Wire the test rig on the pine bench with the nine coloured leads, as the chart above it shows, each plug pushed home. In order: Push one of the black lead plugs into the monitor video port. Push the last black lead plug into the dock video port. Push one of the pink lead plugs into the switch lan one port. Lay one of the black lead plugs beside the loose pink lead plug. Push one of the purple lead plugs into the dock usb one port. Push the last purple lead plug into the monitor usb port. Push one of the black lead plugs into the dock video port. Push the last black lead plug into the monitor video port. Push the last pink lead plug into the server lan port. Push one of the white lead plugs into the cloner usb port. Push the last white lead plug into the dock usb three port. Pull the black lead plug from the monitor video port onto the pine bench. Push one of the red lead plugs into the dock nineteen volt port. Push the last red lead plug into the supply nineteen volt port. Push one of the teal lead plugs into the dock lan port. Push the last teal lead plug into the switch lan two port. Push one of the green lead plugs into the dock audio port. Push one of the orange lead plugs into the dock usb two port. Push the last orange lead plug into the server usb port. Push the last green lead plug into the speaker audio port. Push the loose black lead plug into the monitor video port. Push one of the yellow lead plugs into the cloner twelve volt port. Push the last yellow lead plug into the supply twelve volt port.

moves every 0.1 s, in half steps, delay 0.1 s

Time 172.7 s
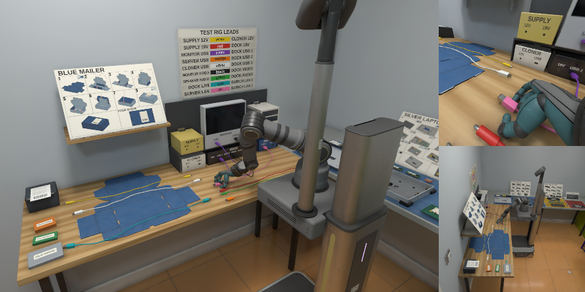C523 R498691558453582467443500582014t514521590i514558591m505537562e533591507

Rt501512496i502490496m500500497
R500502502t500494502i499506503m500500502
R500506502t500492503i499507504m500500502
Rt500490503i499508504m500500503
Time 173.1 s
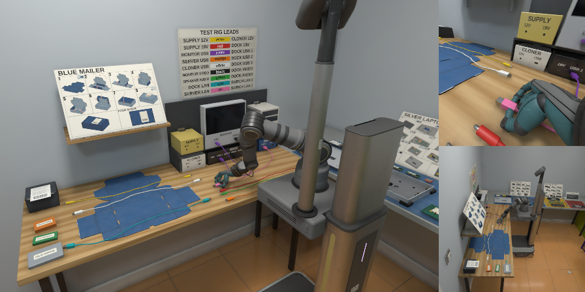C523 R498691558453582467443500582007t514526589i515554590m505536560e533592507

Rt499495501i499503501
Rt499496501m500500502
hold
Ri499502501m500500502
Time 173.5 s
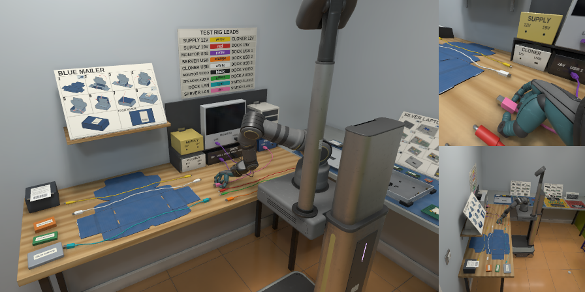C523 R497691558453582467443500582014t515520590i514557591m505536562e533592507

hold
Rt498498501
Rm499501501
Rt498499501
